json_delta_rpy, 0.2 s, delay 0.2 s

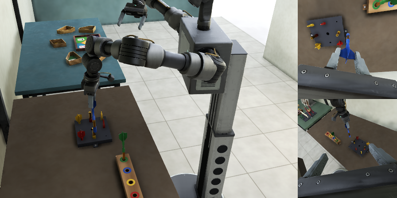R 404 -131 534, 38 69 -61, 87 -49 -1, 110. L 593 202 282, 8 -2 -100, 16 99 -1, 36. Base. Camera 452 1421 1077, -9 -84 -54, -100 9 2

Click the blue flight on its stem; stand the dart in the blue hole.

{"left": {"position": {"x": -26.3, "y": 45.9, "z": 0.2}, "rotation": {"roll": 0.2, "pitch": -0.2, "yaw": 4.4}, "grip": 0.00}}
